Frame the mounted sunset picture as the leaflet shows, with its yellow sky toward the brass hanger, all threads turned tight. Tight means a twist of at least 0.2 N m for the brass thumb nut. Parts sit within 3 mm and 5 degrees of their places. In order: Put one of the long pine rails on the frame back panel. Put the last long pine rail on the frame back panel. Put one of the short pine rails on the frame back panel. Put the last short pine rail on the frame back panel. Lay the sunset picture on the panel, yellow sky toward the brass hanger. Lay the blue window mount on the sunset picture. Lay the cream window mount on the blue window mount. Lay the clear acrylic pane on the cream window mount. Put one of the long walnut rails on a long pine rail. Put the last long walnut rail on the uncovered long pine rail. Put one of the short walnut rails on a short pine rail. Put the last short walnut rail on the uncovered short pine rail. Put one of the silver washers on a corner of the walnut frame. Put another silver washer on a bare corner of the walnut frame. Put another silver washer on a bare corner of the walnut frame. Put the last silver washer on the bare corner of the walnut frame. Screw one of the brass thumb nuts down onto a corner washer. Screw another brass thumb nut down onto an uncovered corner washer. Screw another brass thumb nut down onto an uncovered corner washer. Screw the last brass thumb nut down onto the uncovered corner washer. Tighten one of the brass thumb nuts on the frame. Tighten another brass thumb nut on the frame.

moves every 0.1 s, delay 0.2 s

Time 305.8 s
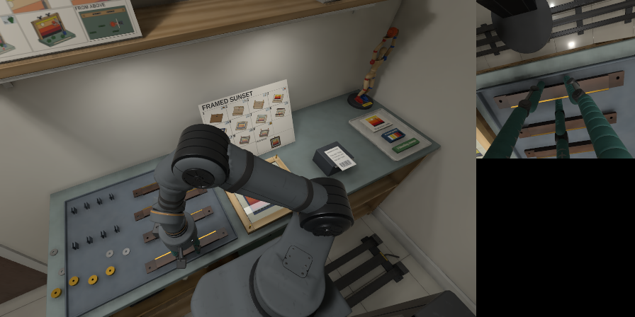C550 R458699314500600500444500417048e485573312 E474550

R510465504
R521465509
R534477515
R543492519
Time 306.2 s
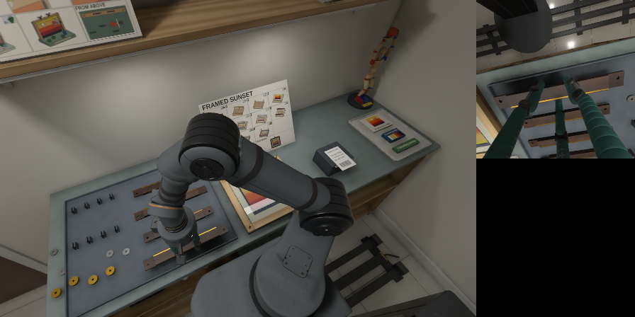C550 R460689315499600500444500417048e491565313 E474550

R547499521
R548500521
R547500521e530494509
R547500521
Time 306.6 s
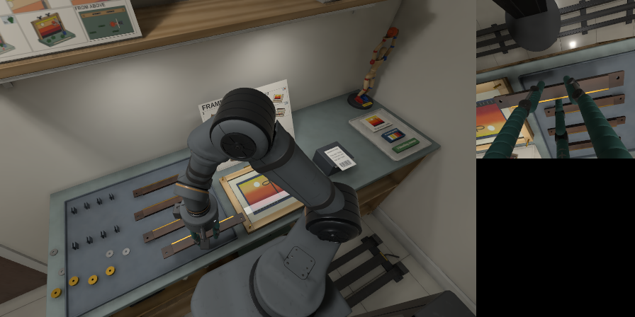C550 R477683322499600500444499417048e504557316 E474550

R548500521
R547500521
R547500521e532498509
R547500521501499499500e533499508
